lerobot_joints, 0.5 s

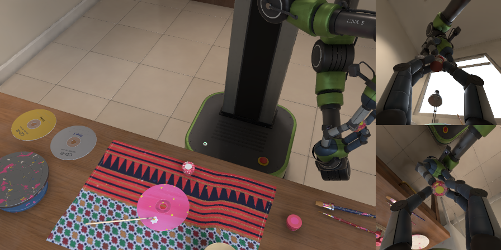R joints -61 57 49 -36 -108 -103, 442 325 117, -15 -4 -99, -86 50 11, 23, tips 0 -19 144, 12 20 146, -12 20 146. L joints 22 4 52 145 -110 -105, 436 321 91, 10 18 98, 41 -90 13, 15, tips 0 16 144, 12 -15 146, -12 -18 146. Torso joints 465. Camera 1110 140 702, -64 -24 -73, -36 93 1
{"right_j1.pos": -60.5, "right_j2.pos": 57.2, "right_j3.pos": 49.4, "right_j4.pos": -35.7, "right_j5.pos": -108.5, "right_j6.pos": -103.0, "right_grip.pos": 18, "right_thumb_x.pos": 0.0, "right_thumb_y.pos": -19.4, "right_thumb_z.pos": 144.3, "right_index_x.pos": 11.5, "right_index_y.pos": 20.5, "right_index_z.pos": 145.9, "right_middle_x.pos": -11.5, "right_middle_y.pos": 20.0, "right_middle_z.pos": 146.5, "left_j1.pos": 21.9, "left_j2.pos": 4.0, "left_j3.pos": 52.3, "left_j4.pos": 145.1, "left_j5.pos": -109.9, "left_j6.pos": -104.8, "left_grip.pos": 12, "left_thumb_x.pos": 0.0, "left_thumb_y.pos": 15.5, "left_thumb_z.pos": 144.0, "left_index_x.pos": 11.5, "left_index_y.pos": -15.3, "left_index_z.pos": 146.2, "left_middle_x.pos": -11.5, "left_middle_y.pos": -17.9, "left_middle_z.pos": 146.4, "t1.pos": 464.5}

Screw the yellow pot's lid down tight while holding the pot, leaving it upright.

{"right_j1.pos": -60.6, "right_j2.pos": 57.2, "right_j3.pos": 49.1, "right_j4.pos": -35.8, "right_j5.pos": -108.4, "right_j6.pos": -102.4, "right_grip.pos": 22, "right_thumb_x.pos": 0.0, "right_thumb_y.pos": -22.8, "right_thumb_z.pos": 144.3, "right_index_x.pos": 11.5, "right_index_y.pos": 23.5, "right_index_z.pos": 145.9, "right_middle_x.pos": -11.5, "right_middle_y.pos": 23.3, "right_middle_z.pos": 146.5, "left_j1.pos": 22.0, "left_j2.pos": 3.8, "left_j3.pos": 52.9, "left_j4.pos": 145.1, "left_j5.pos": -109.3, "left_j6.pos": -105.1, "left_grip.pos": 0, "left_thumb_x.pos": 0.0, "left_thumb_y.pos": -1.1, "left_thumb_z.pos": 136.6, "left_index_x.pos": 11.5, "left_index_y.pos": -0.2, "left_index_z.pos": 140.5, "left_middle_x.pos": -11.5, "left_middle_y.pos": -3.6, "left_middle_z.pos": 141.2, "t1.pos": 464.5}
